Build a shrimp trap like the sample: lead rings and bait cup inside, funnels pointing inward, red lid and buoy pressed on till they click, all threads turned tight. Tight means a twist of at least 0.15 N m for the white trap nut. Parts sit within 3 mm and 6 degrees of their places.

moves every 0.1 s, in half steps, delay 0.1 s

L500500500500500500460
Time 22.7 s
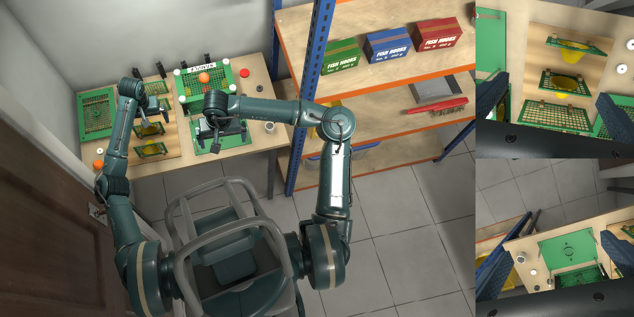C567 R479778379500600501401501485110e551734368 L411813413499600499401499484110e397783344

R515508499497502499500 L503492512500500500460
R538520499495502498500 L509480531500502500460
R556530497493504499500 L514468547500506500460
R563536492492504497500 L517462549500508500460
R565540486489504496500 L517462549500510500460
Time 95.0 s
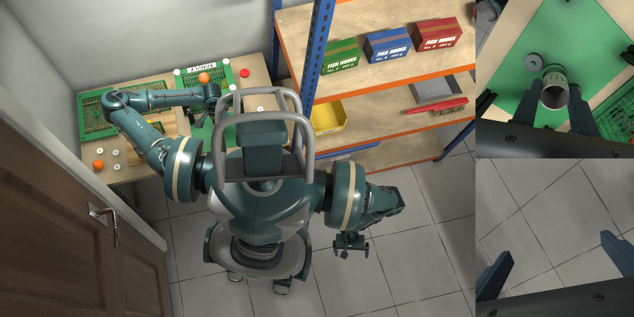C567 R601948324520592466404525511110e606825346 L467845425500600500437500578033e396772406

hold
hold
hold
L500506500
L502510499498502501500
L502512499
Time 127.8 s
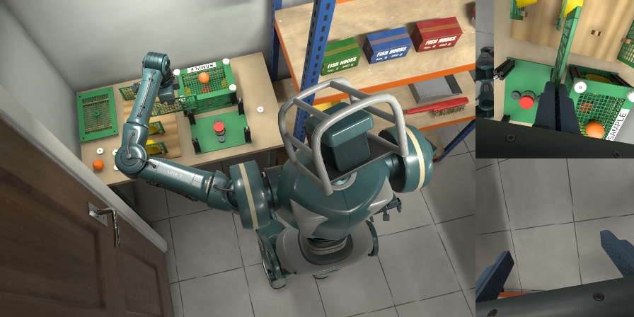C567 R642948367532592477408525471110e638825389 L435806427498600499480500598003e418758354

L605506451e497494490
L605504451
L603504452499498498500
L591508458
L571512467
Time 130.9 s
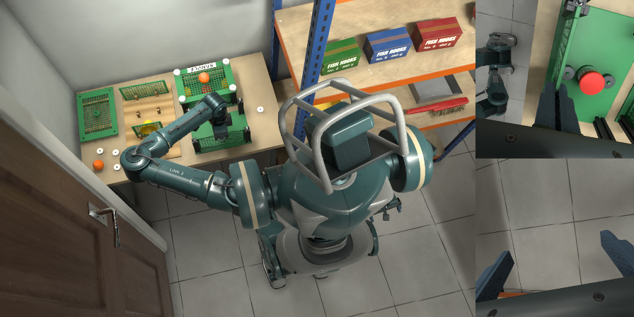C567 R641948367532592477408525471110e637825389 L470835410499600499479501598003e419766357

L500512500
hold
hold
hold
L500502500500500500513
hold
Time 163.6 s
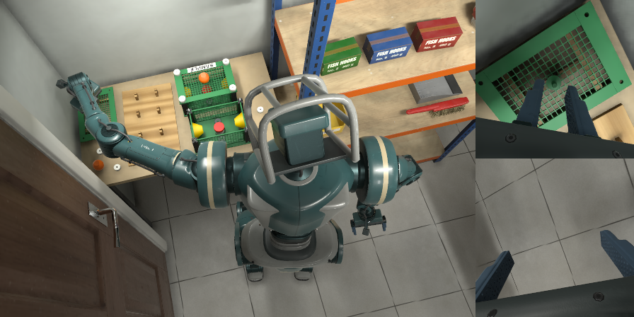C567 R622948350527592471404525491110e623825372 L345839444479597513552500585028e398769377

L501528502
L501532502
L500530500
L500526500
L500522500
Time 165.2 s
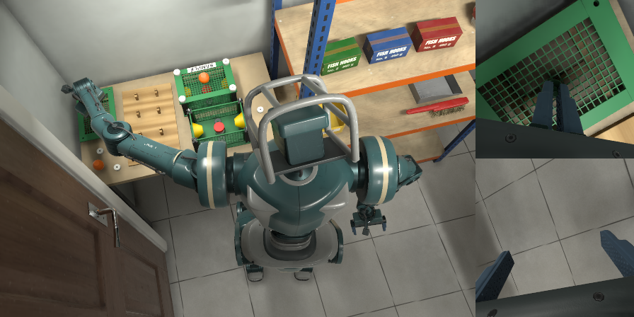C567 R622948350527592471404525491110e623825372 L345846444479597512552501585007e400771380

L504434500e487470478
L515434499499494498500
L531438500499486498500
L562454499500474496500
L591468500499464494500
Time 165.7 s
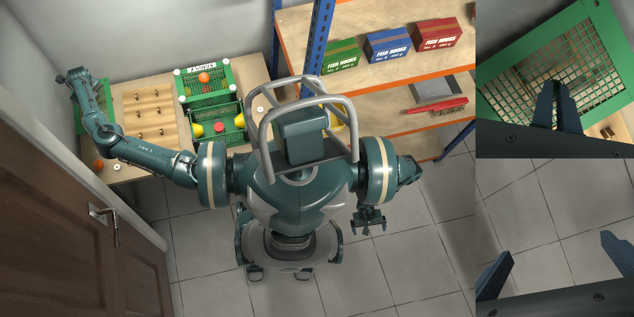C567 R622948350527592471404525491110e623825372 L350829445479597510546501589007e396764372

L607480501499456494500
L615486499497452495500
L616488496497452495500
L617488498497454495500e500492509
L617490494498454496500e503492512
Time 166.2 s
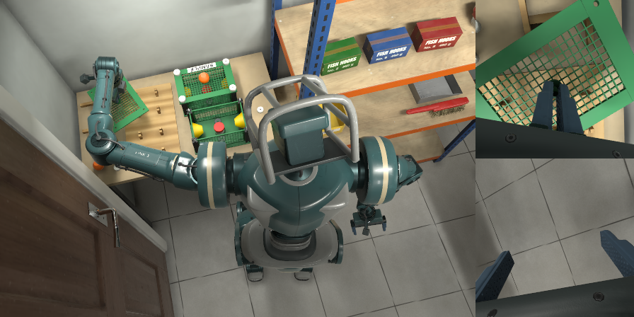C567 R622948350527592471404525491110e623825372 L379824444480598501506500600007e395762369

L619492488498454496500e505496515
L617490485498456496500e509498518
L617488480496458497500e509496522
L617490476497458499500e511496526
L616492474496460500500e512496530
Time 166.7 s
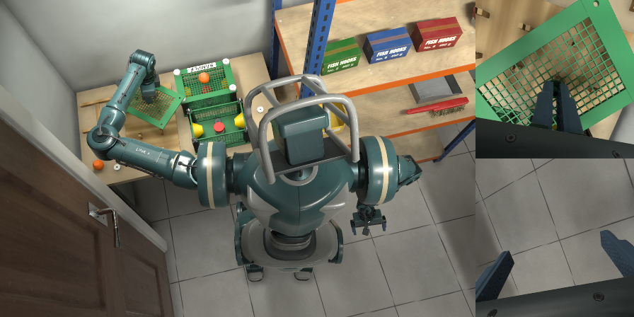C567 R622948350527592471404525491110e623825372 L411821440483598493466501594007e397761374

L615492471496462500500e516494537
L614492469496462502500
L613492467496462502500
L613492467496464502500
L613492467496464502500
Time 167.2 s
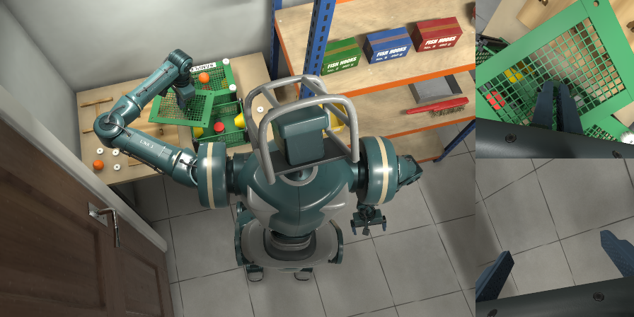C567 R622948350527592471404525492110e623825372 L441819432484598485435501576007e402760385

L611492468497464504500
L597494470497468504500
L575500476497474504500e532496542
L545514487498484501500e522500527
L518526496
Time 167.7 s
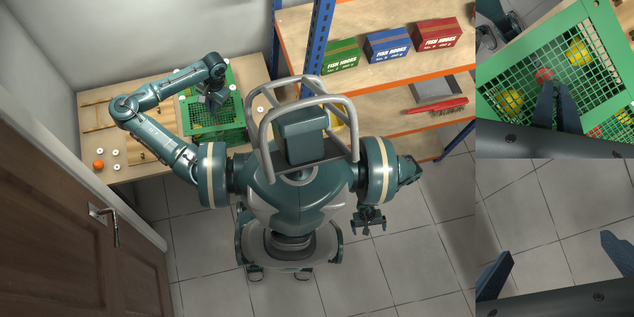C567 R622948350527592471404525491110e623825372 L466818425486597479417499555007e410760397

L502520499
L498508501
hold
hold
L500506500
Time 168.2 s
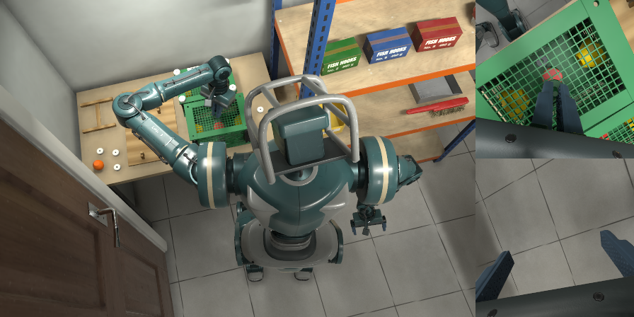C567 R622948350527592471404525491110e623825372 L467821425486597479416500554007e410761397

L501512502500498500500
L501516502
L500514500
L500512500502500499500
L500510500
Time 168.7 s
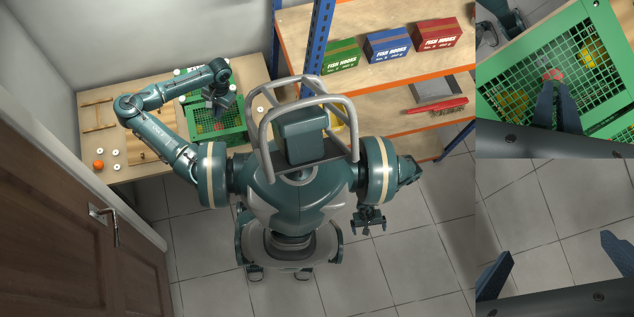C567 R622948350527592471404525491110e623825372 L467825425487597479416500553007e410763397

L500506500
L500502500
hold
hold
L500504500
L500510500
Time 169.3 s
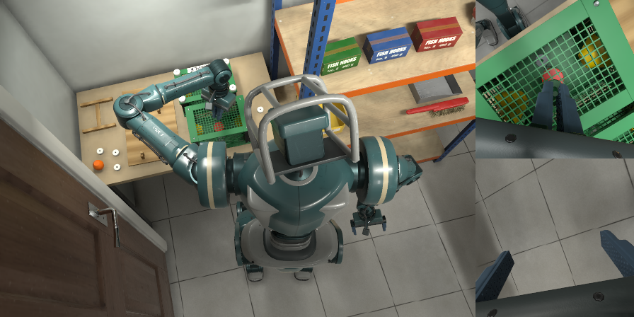C567 R622948350527592471404525491110e623825372 L467826425487597479415500553007e410763397

L500512500
L500510500
L500506500
hold
hold
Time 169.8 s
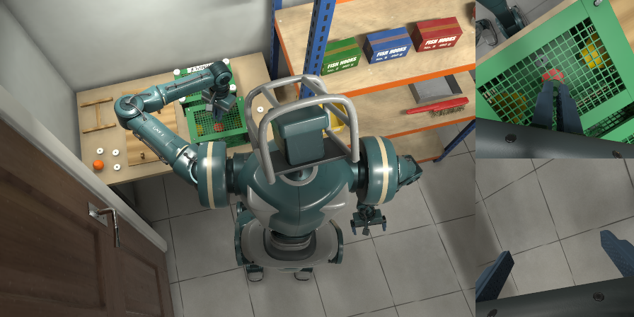C567 R622948350527592471404525491110e623825372 L467828425487597479416500554007e411764397

L500502500500500500511
hold
hold
hold
L500488500
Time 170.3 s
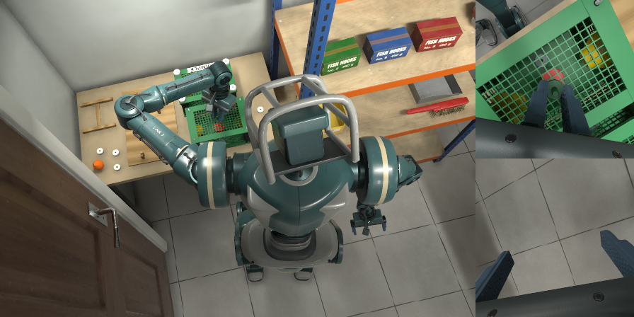C567 R622948350527592471404525491110e623825372 L467829425487597479416500554018e411764397

L500468500
L485460496500500500522
L459466493
L442478491
L445492491
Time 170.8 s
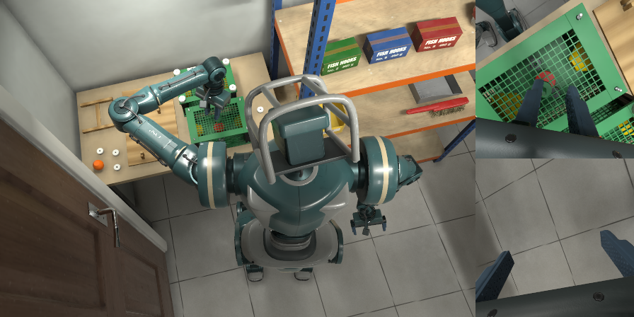C567 R622948350527592471404525491110e623825372 L459821423487597479416500554038e406761391

L462498494
L483500497
hold
hold
hold
B499496503
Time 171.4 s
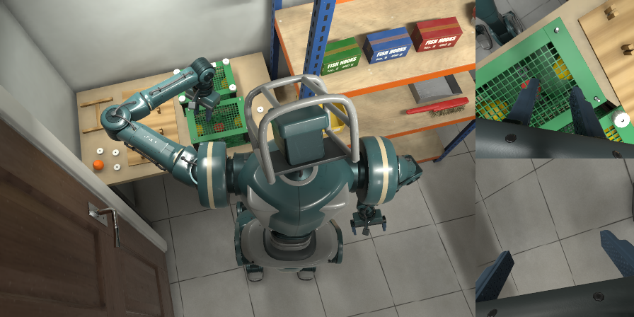C567 R622948350527592471404525491110e623825372 L454820423487597479416500554040e403761387

B499490509
B498483515
B497477520
B496472525
B496468528
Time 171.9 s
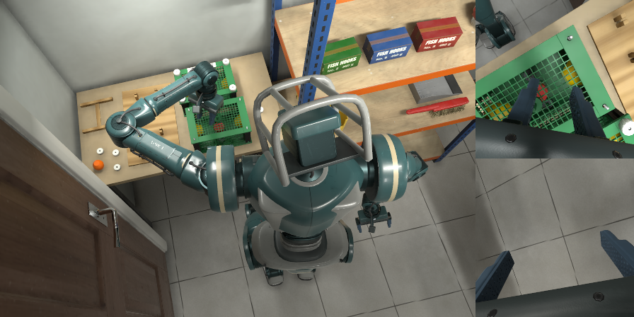C567 R631948355528592473404525486110e630825377 L459821417488597479412500548040e410761379

B496466530
B496466531
B496467530
B496469527
B496473524
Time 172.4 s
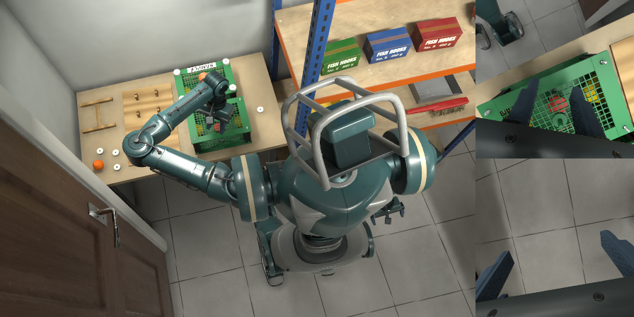C567 R646948365531592476406525475110e643825387 L469820408490597477408500538040e424761364

B497478520
B498484514
B499491508
hold
hold
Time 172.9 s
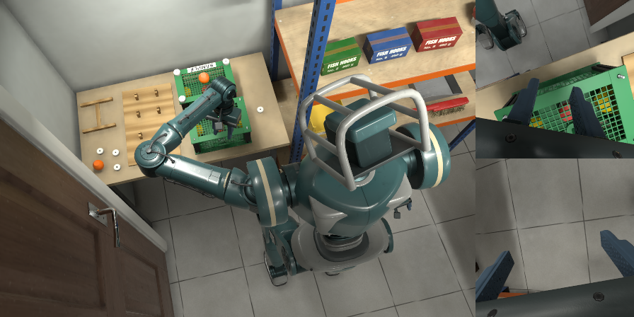C567 R652948370532592478408525471110e648825391 L473820404491597477406500534040e430761359

hold
hold
hold
L479502497503496501500
L452506492504490500500
L422510487505484502500
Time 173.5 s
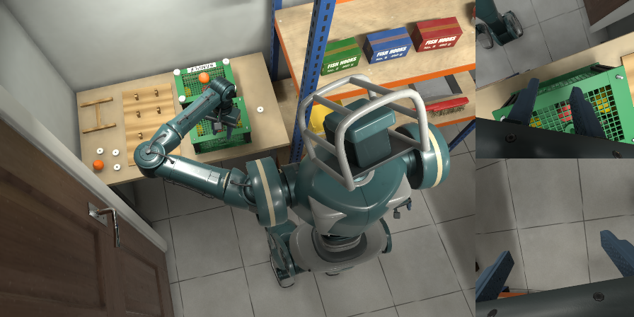C567 R652948370532592478408525471110e648825391 L469821404491597478405499532040e429762354

L400512487508480503500
L387514484510476502500
L385514483510476502500
L385514483508476503500
L385514483507476501500
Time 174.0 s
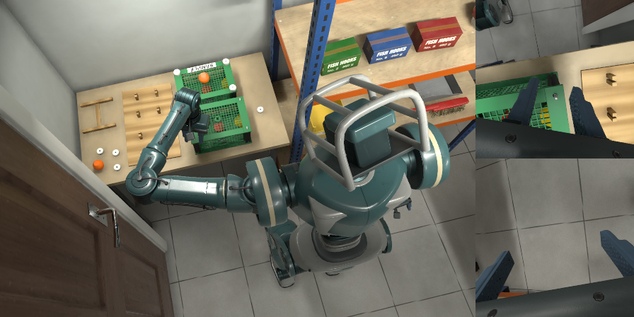C567 R652948370532592478408525471110e648825391 L442824400494599484401496512040e426763335

L385512483509476500500
L385512483510476502500
L385514483510476502500
L386514485509474500500
L386514485509474500500
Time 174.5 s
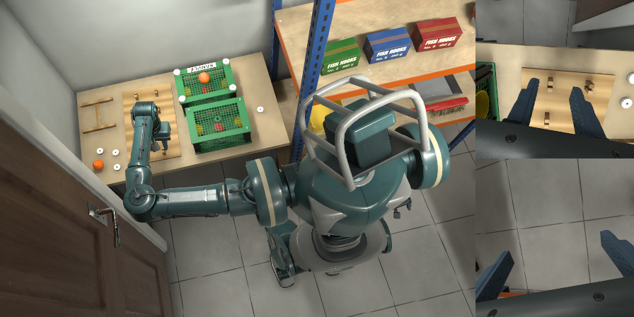C567 R652948370532592478408525471110e648825391 L410828395497599490401496489040e426763327

L386512485509476500500
L386512485508476498500
L388516486506476499500e496502542
L403526489506480499500e500504551
L423534493507484501500e501508553
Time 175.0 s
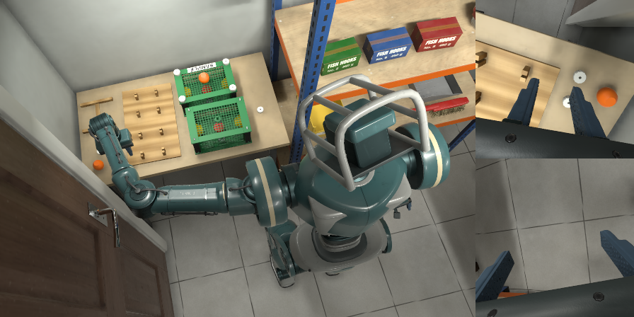C567 R652948370532592478408525471110e648825391 L380832390500600497406499466040e426764335

L451548495503490501500e503520552
L473554500501494502500
L490554503
L497546504
L501528502
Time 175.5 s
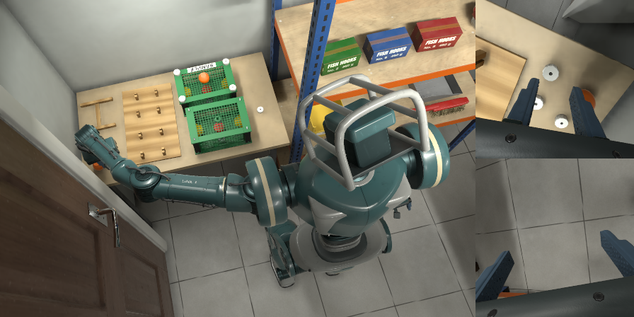C567 R652948370532592478408525471110e648825391 L370845388500600499409499460040e427770345

hold
hold
hold
L505516502502500499500
L509532500
